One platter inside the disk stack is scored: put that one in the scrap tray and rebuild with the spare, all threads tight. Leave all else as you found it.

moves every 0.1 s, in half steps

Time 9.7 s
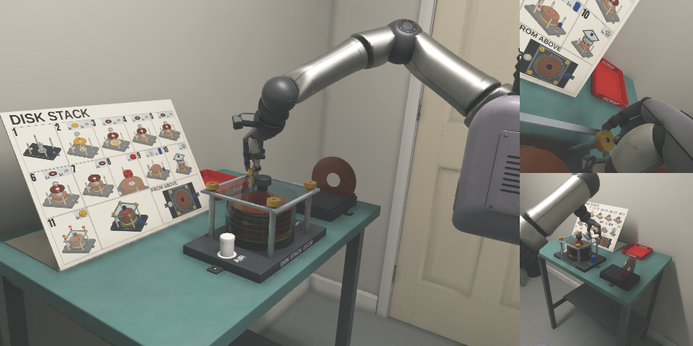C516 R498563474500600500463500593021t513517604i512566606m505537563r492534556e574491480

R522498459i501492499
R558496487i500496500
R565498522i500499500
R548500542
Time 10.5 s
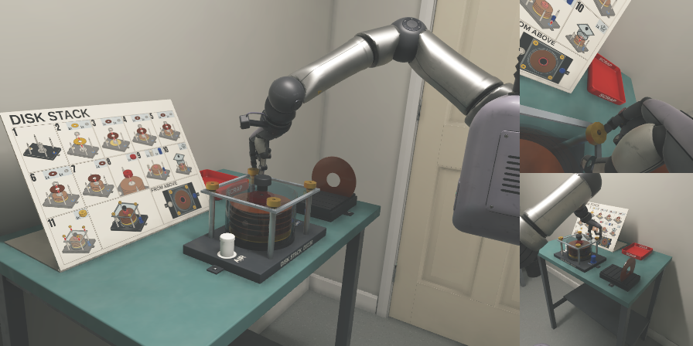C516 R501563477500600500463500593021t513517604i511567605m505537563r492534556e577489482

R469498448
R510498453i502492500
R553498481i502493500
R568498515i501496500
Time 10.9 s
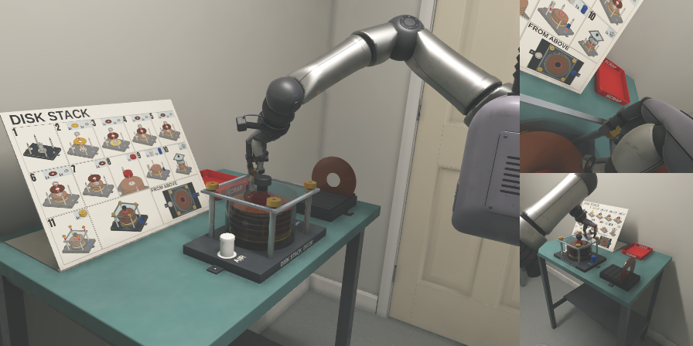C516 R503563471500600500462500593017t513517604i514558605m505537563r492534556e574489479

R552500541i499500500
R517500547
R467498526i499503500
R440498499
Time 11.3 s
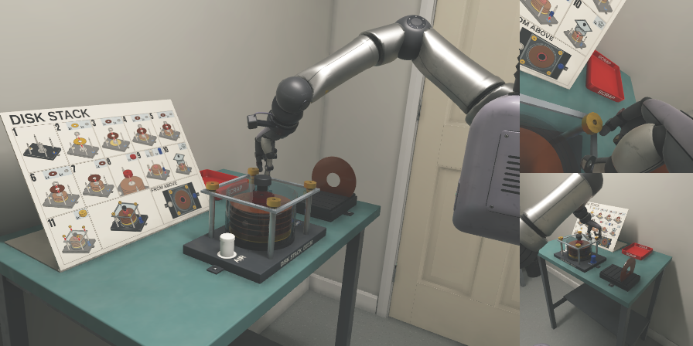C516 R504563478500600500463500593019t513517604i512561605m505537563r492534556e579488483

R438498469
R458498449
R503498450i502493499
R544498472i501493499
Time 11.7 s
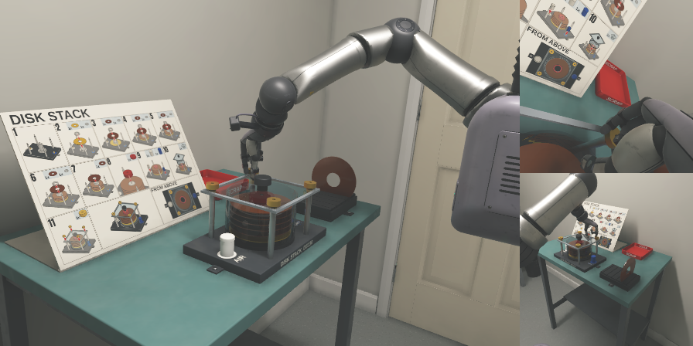C516 R498563472500600500462500593019t513517604i513562605m505537563r492534556e573490478

R567496510i500498500
R559498536
R524500547i499504501
R480500534
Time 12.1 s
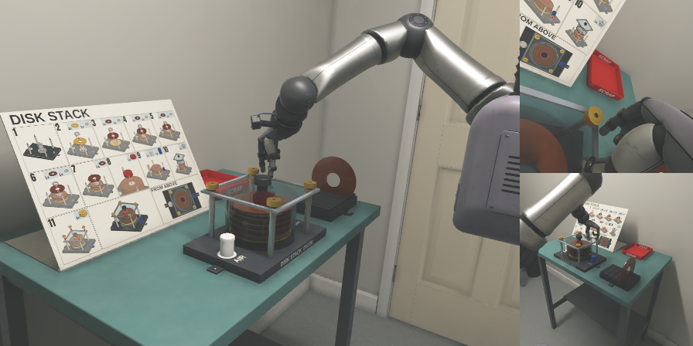C516 R507563477499600500462500593018t513517604i513560605m505537563r492534556e580487483

R444500504
R434500474
R456498453
R492498449i501493499
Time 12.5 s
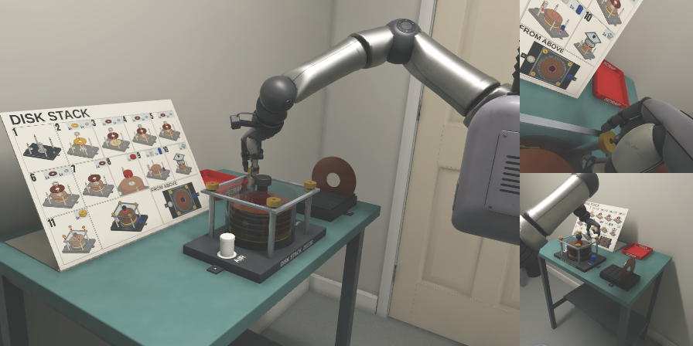C516 R498563473500600500462500593020t513517604i513564606m505537563r492534556e573491479

R539498469i501493499
R564496500i500497499
R561498532i499500500
R533500548
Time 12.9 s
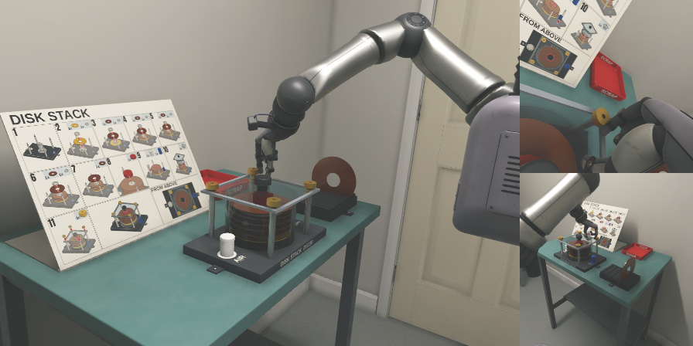C516 R507563474499600500462500593018t513517604i513559605m505537563r492534556e578487481

R481500546
R449500532
R453500514i500501500
R475498503
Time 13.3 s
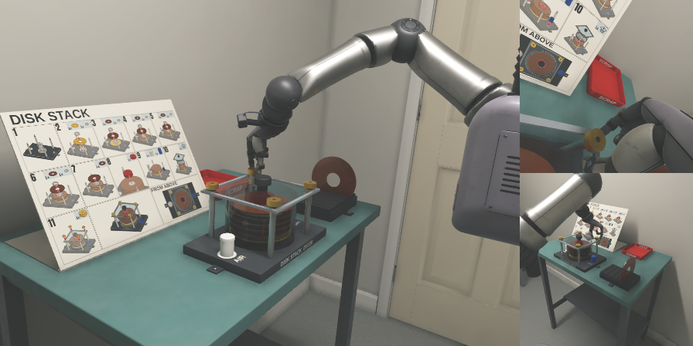C516 R501563479500600500462500593019t513517604i512561605m505537563r492534556e577490482

hold
hold
hold
R486500471
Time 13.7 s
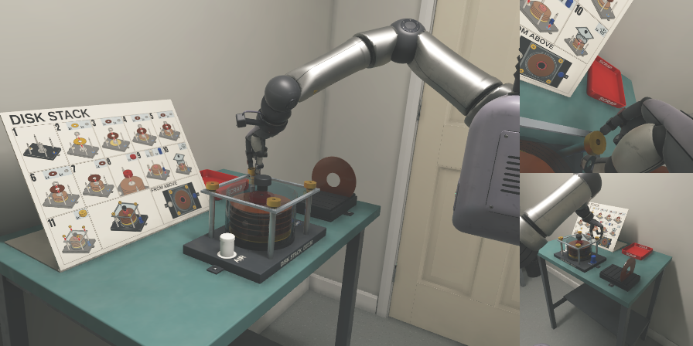C516 R500563479500600500462500593019t513517604i512561605m505537563r492534556e576490482

R478500447
R493500440
R524498455
R556498489i500497500
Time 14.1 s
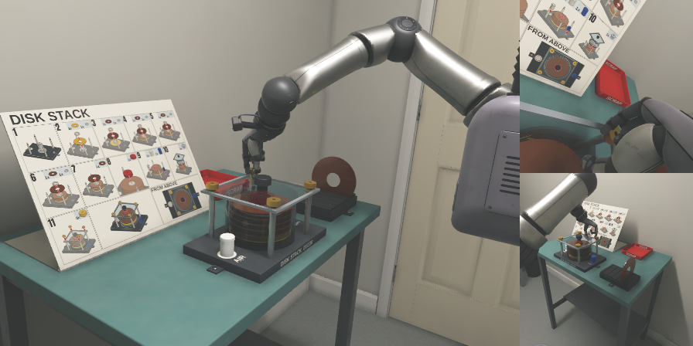C516 R500563471500600500462500593019t513517604i513561605m505537563r492534556e573490478

R566498519
R545500541
R509500546i499504501
R465500523
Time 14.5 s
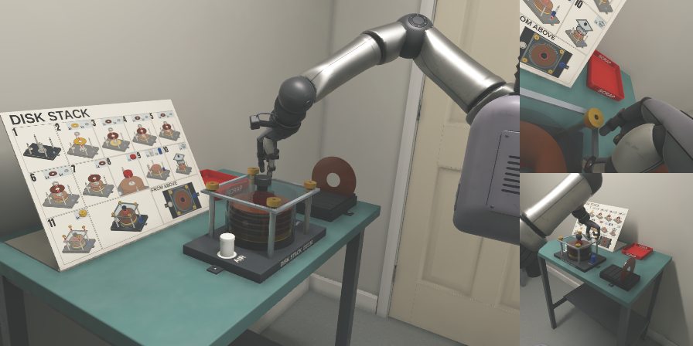C516 R506563477499600500462500593018t513517604i513560605m505537563r492534556e579488483

R439498495
R445498466
R465498449
R510498456i502492499
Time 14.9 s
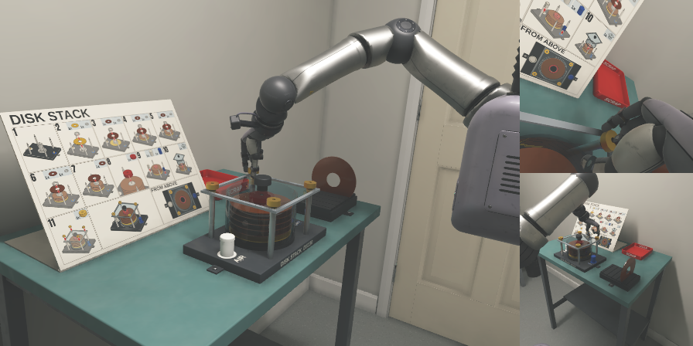C516 R498563474500600500463500593022t513517604i512567606m505537563r492534556e573490479

R549498479i501491498
R565496514i500498499
R553500538i499501500
R514500542i499504501
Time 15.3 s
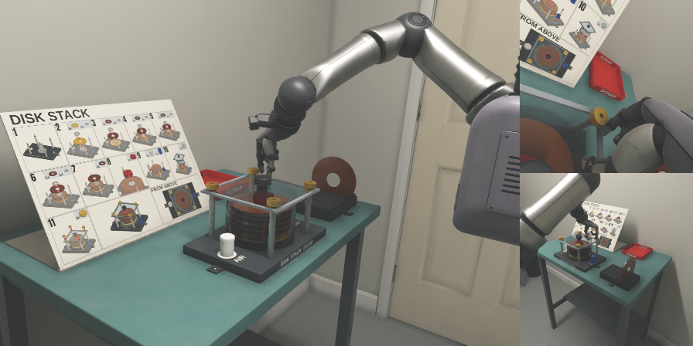C516 R507563475499600500462500593018t513517604i513559605m505537563r492534556e579487482

R471500528
R444500499
R439498471
R463498453i501498500
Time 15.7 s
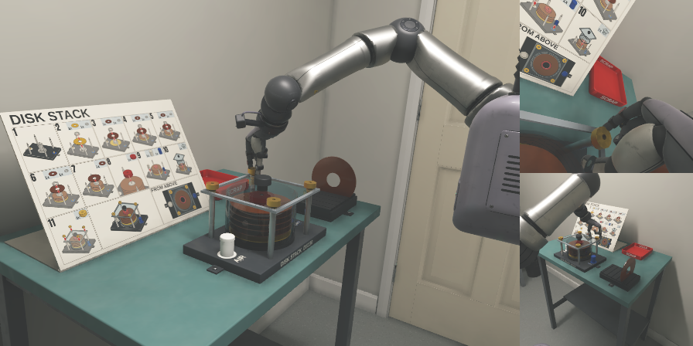C516 R499563476500600500463500593022t513517604i512568606m505537563r492534556e575490480

R499498451i502493500
R543498474i501492499
R565496507i501495499
R553498535
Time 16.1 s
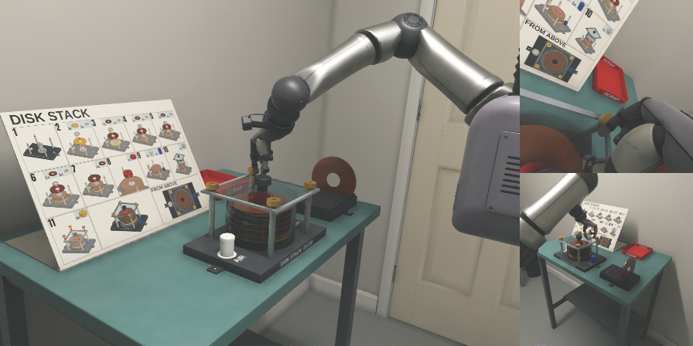C516 R505562472500600500462500593016t513517604i514556604m505537563r492534556e576488480

R524500547i499501501
R480500530i499503501
R446500505
R441500474i499502500
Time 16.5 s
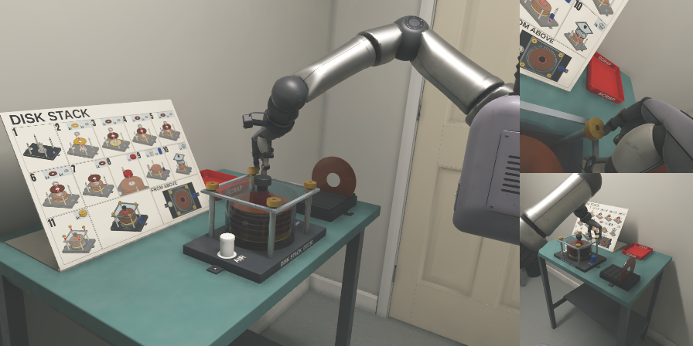C516 R503562478500600500463500593020t513517604i511564606m505537563r492534556e577489482

R451498454i501500500
R492500452
R535498467i502491499
R563496501i501496499
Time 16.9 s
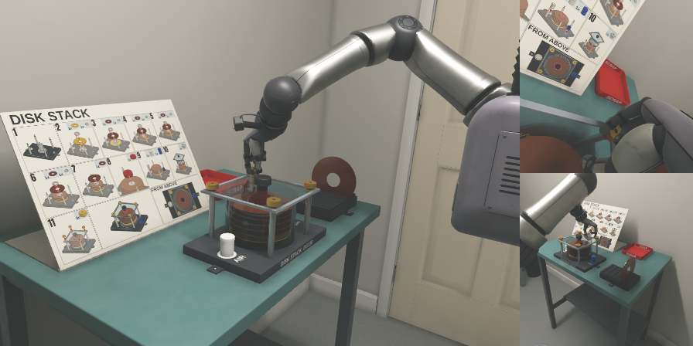C516 R500563471500600500462500593019t513517604i513562605m505537563r492534556e574489478

R562496531i499498500
R530500545
R488500538i498504501
R452500508
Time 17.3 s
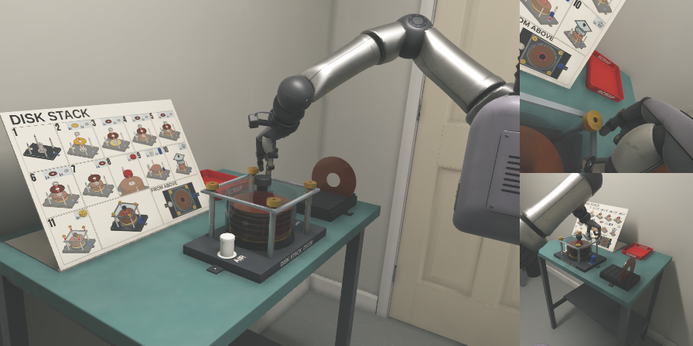C516 R505562477500600500462500593018t513517604i512560605m505537563r492534556e579488483

R436500480i500501500
R452498458
R482500449
R528498464i502492499
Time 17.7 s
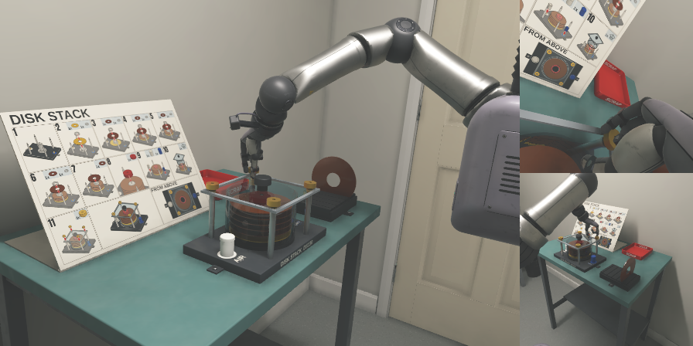C516 R499563472500600500462500593019t513517604i513563606m505537563r492534556e573490478

R561496492i501494499
R561496525i500497499
R540500545i499501500
R493500548i499503501
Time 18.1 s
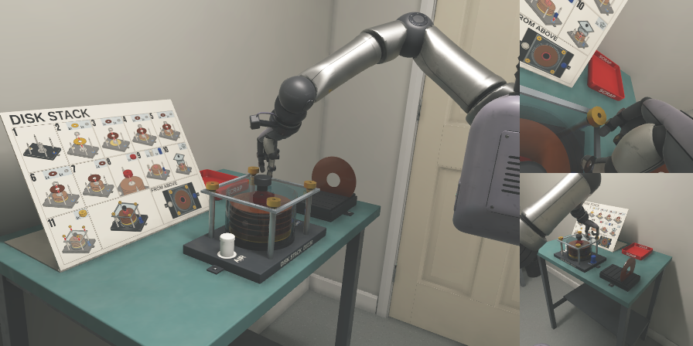C516 R507562476499600500462500593017t513517604i513558605m505537563r492534556e579487482

R454500536i499503501
R451500518
R472498506
hold
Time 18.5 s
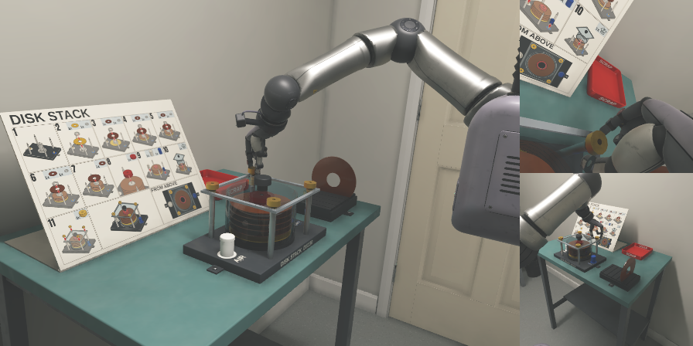C516 R500563480500600500462500593018t513517604i513561605m505537563r492534556e576490482

hold
hold
R486498471
R475498446
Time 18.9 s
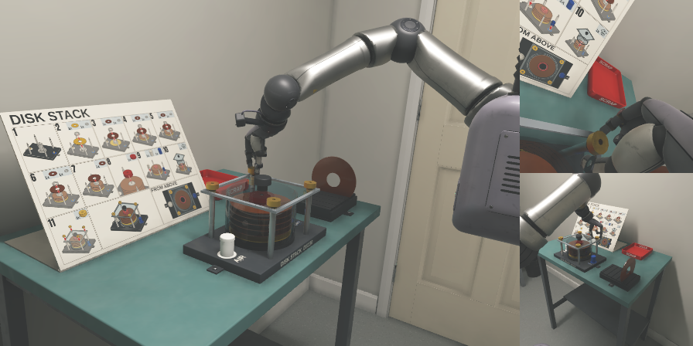C516 R499562478500600500462500593019t513517604i512562606m505537563r492534556e576490482

R492500439
R523500453
R553498488
R564496520
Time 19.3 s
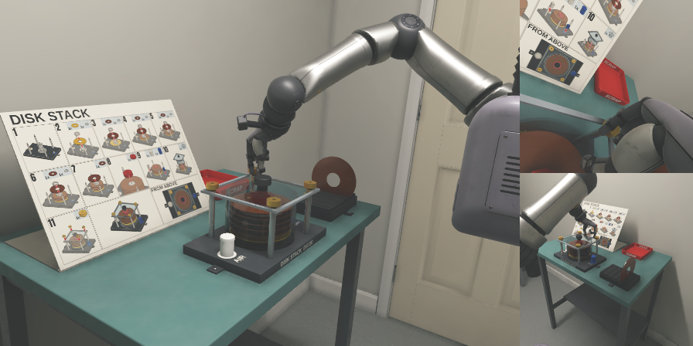C516 R503562471499600500462500592017t513517604i514558605m505537563r492534556e575488479

R547500540
R513500545
R469500525
R442500498i500501500
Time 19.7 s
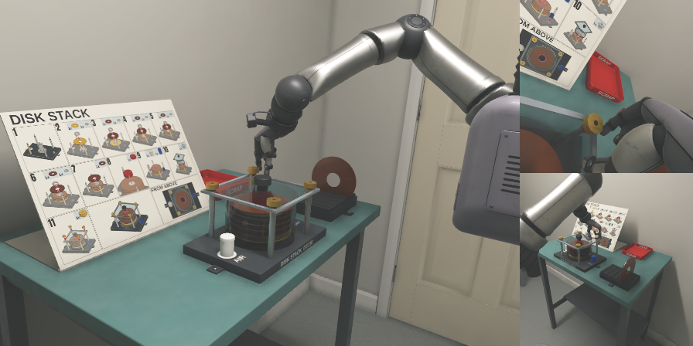C516 R504562478500600500463500593019t513517604i512561605m505537563r492534556e579488483

R443500470
R461498450
R503498453i502492499
R544498475i501493499
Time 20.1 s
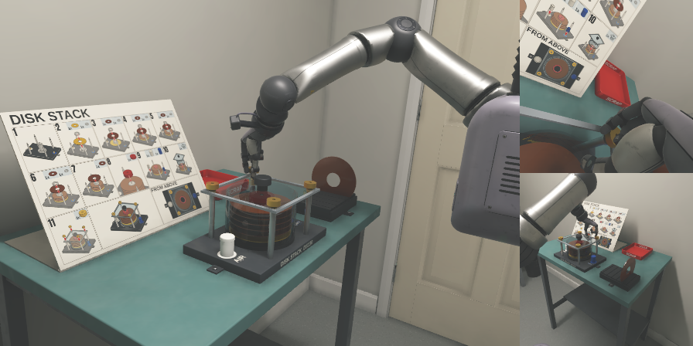C516 R499563471500600500462500593019t513517604i513561605m505537563r492534556e573490478

R563496511i500498500
R556498536
R519500543i499504501
R481500531
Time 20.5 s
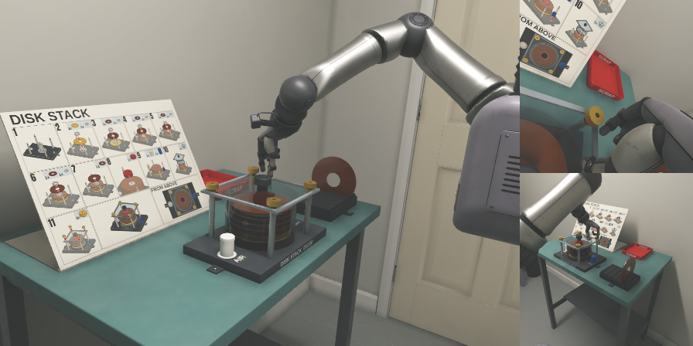C516 R507562475499600500462500593018t513517604i513560605m505537563r492534556e580487483

R449500505
R439500478
R456498458
R489500448i501493499
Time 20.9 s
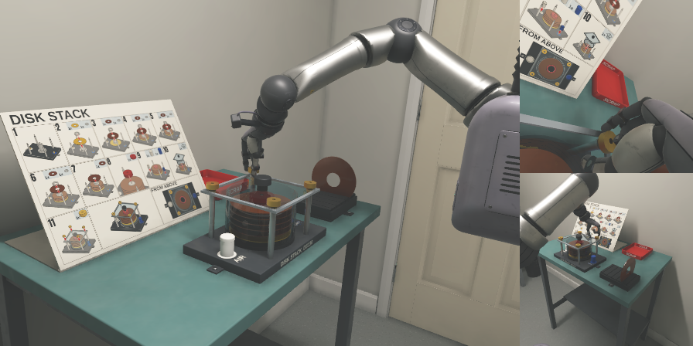C516 R498562474500600500462500593020t513517604i513564606m505537563r492534556e574490479

R534498468i501493499
R560496498i500497499
R558498529i499500500
R536500546i499504501
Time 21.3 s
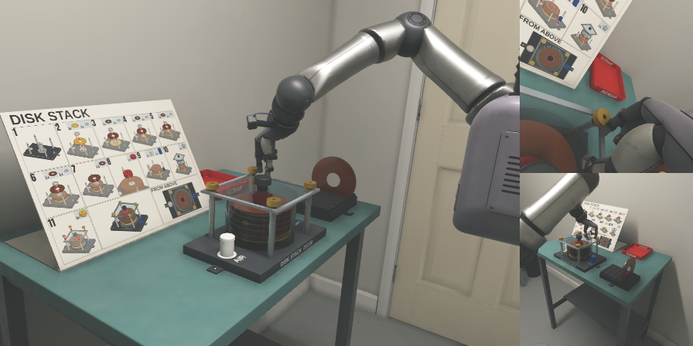C516 R507562474499600500462500593018t513517604i513559605m505537563r492534556e578487481

R489500543
R453498534
R453500517
hold
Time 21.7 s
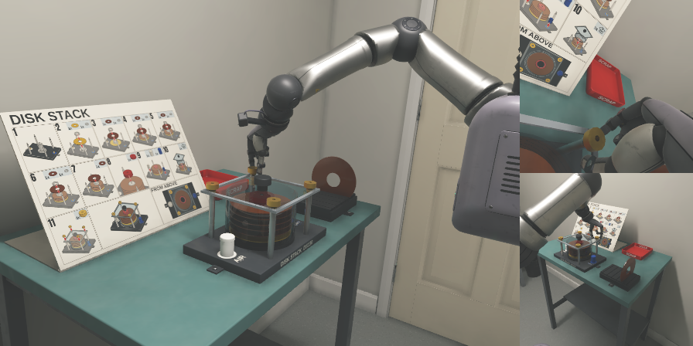C516 R501562479500600500462500593019t513517604i513561605m505537563r492534556e577489482

hold
R502496499
hold
R499498498t500504500i500495500
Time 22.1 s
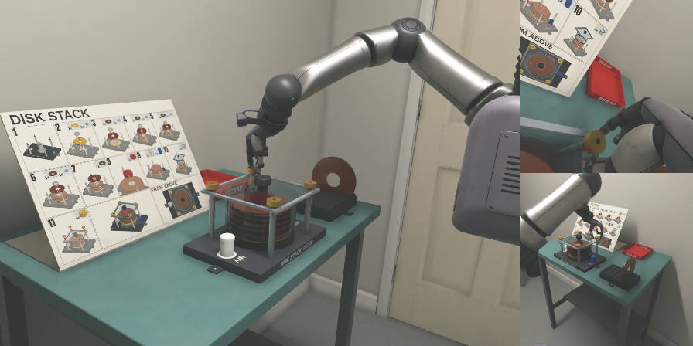C516 R501562480500600500462500593019t513517604i513561605m505537563r492534556e576490482

hold
Rt500504500i500494500
Rt500504500
Ri500499499
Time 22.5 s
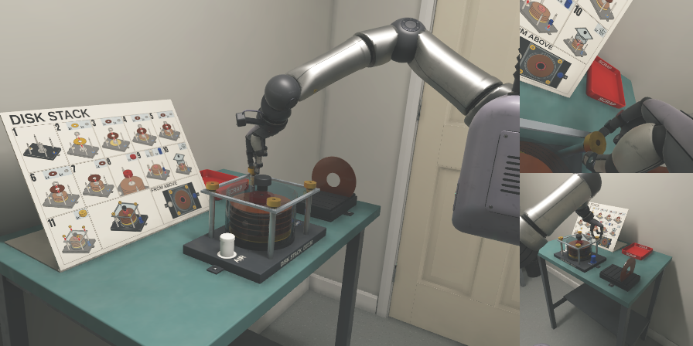C516 R500562480500600500462500593013t513521604i513557606m505537563r492534556e576490482

Rt500501500
Rt500503499i501492498m500500499r500500499
Rt501508498i502486497m500500497r500500497
R500498497500498500500t501513497i503483496
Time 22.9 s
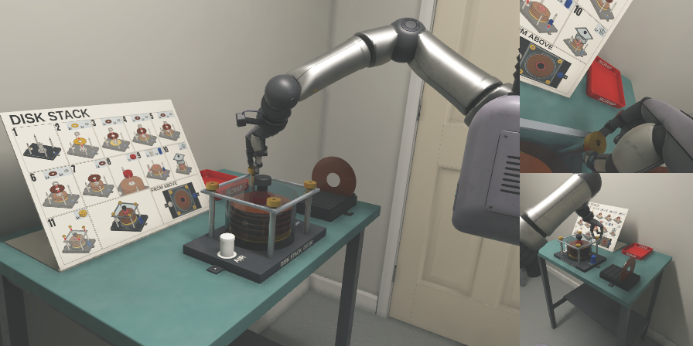C516 R500562480500600500462500593011t513523604i513555605m505537561r492534554e576490482

R500496497500480500500i502485496m500500497
R502494496500458500500m500500497r500500498
R502496496500430500500t501512496r500500498
R502496496500410500500m500500497r500500498
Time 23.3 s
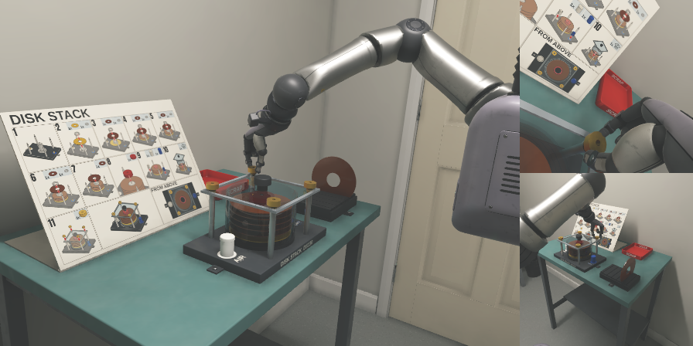C516 R500562480500600500438500578010t513524604i513555605m505537558r492534552e580490486

R502498496501412502500i502485495r500500498
R502494496501428502500
R502482496501456502500m500500498r500500498
R504466495
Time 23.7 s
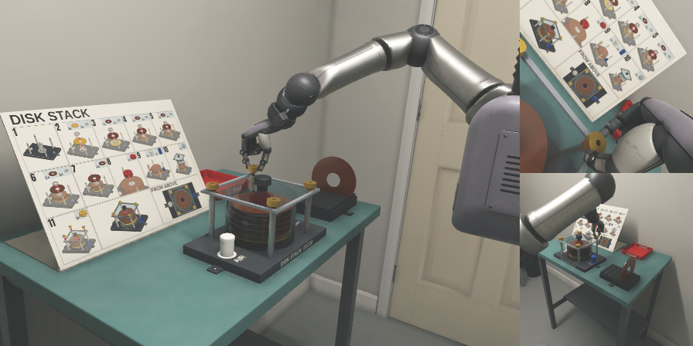C516 R500561480499600500412499547010t513523604i512555605m505537555r492534550e589492493

R510440497500496500500
R524432499m500501498r500501498
R556474506500506500500
R587532511500508500500
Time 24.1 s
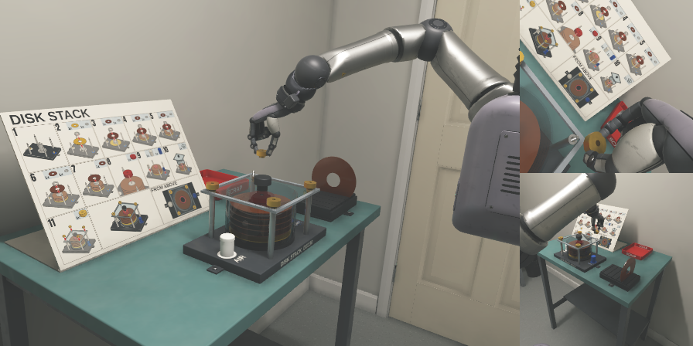C516 R507553480499600500412499548011t513523604i513554605m505538553r492535548e595488494

R609576514499510498500e571522540
R614590513499510498500i502486496r500501499e574534543
R615594512500510500500
R613594512500508500500
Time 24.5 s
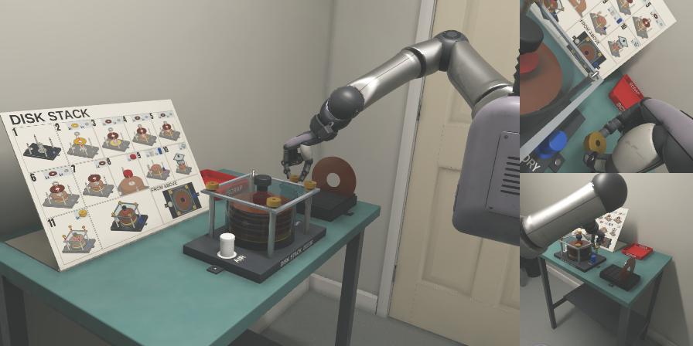C516 R527569484499600500416499553011t513523604i513554605m505538553r492536547e608493501

R603598509500508500500
R586602509499508498500
R555598504
R526584501e487548517
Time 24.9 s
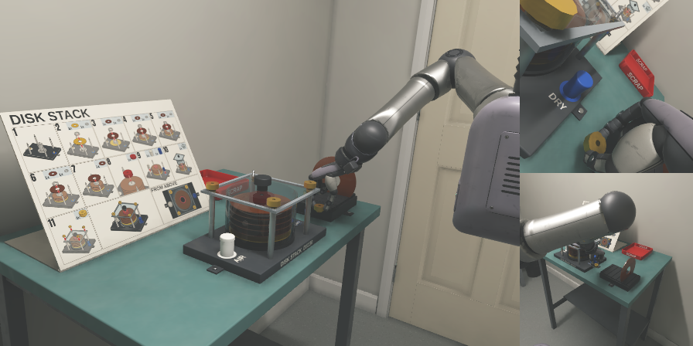C516 R541587486499600499418500557011t513523604i513554605m505538553r492536546e616503507

R506560498e481536511
R499538498
R499518498
hold
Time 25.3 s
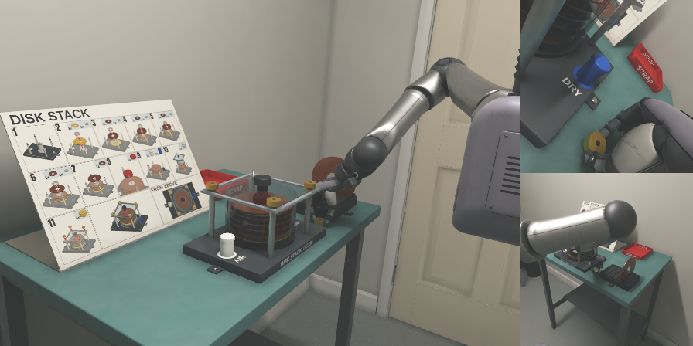C516 R541594485500600499418500557011t513523604i513554605m505538553r492536546e613508508

R499500498
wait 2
Rt500507498i501493498
Rt500499500i500499500
Rt500499500i500502500
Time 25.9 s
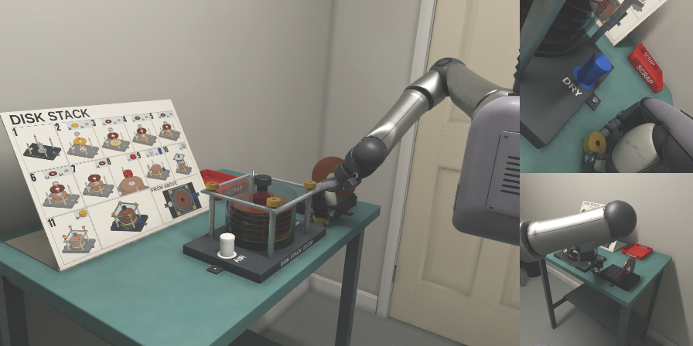C516 R541594486500600499418500557012t513522604i512555605m505538553r492536546e613508508

Rt500498500i500503500
Rt500497500i500504500
Rt500495500i500506500m500499502r500499502
Rt500496500i500504500m500499505r500498505
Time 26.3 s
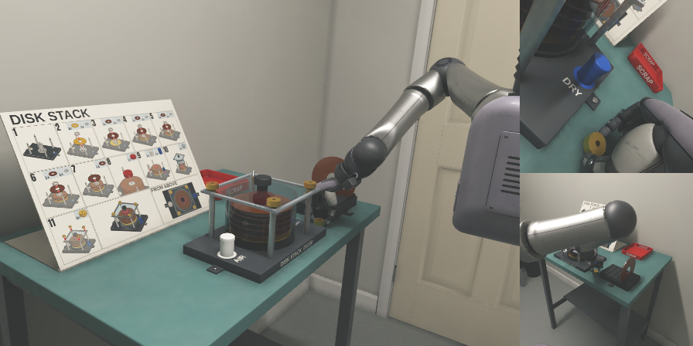C516 R541594485500600499418500557017t513519604i512559606m505538553r492536547e613508508

Rt500498501m500498506r500498507
Rm500499506
Rm500500505r500500504
R500490497
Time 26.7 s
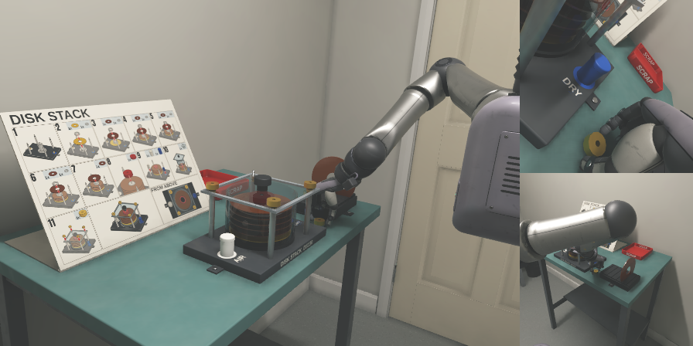C516 R541594486500600499418500557020t513516605i512562605m505536560r492534554e613508508

R500474497r500500502
R500450497
R500426497
R499400498e547458486
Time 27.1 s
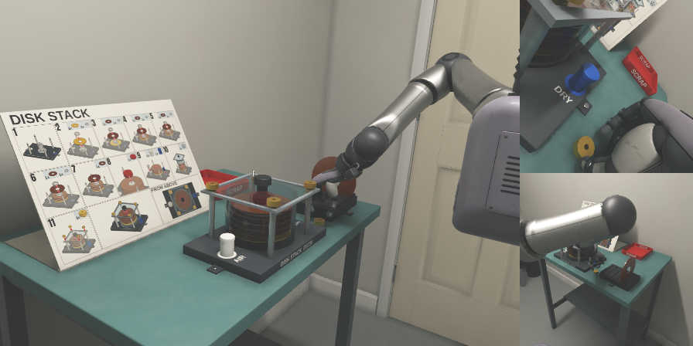C516 R541586485500600499418500557020t513516605i512562605m505536562r492534555e616504507

R499374498e557454480
R495360489e548448475
R488358469500502500500e525438467
R469382438502504499500e475426459
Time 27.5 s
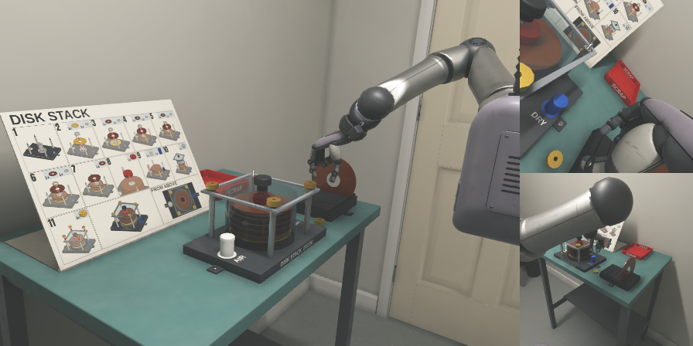C516 R540563484499600499418500557020t513516605i512562605m505536562r492534556e624495503

R449420403502508499500
R433460378502510499500
R426486366500512500500
R425500364498512501500
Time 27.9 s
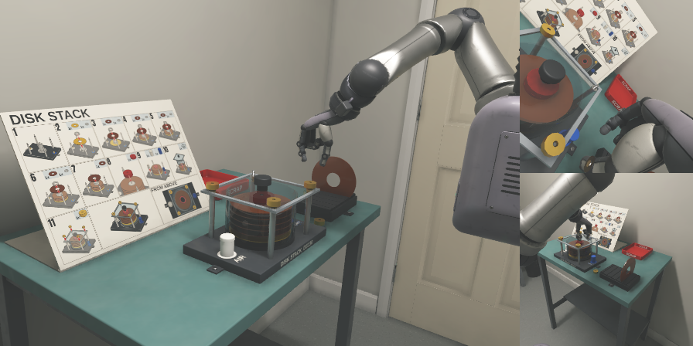C516 R530553465500600501421499562020t513516605i512562605m505536562r492534556e606481492

R427502363498512501500
R427504363498512501500
R427502363500510500500
R438516382500508500500
